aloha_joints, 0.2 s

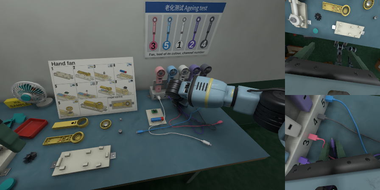R joints 119 30 -102 77 54 -88 109, 672 -302 16, 33 -52 -79, -84 -55 1, 23. L joints 151 69 -87 128 118 -106 64, 356 301 236, 0 0 -100, 0 -100 0, 110. Torso joints 339. Base. Camera 222 -8 453, 79 -8 -61, -10 -99 0
[2.633, 1.198, -1.523, 2.242, 2.054, -1.850, 1.120, 1.00, 2.079, 0.523, -1.783, 1.343, 0.947, -1.535, 1.905, 0.21, 0.339, 0.000, 0.000, 0.000]

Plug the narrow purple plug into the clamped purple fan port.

[2.633, 1.196, -1.523, 2.242, 2.054, -1.850, 1.121, 1.00, 2.077, 0.526, -1.785, 1.347, 0.938, -1.530, 1.912, 0.00, 0.339, 0.000, 0.000, 0.000]
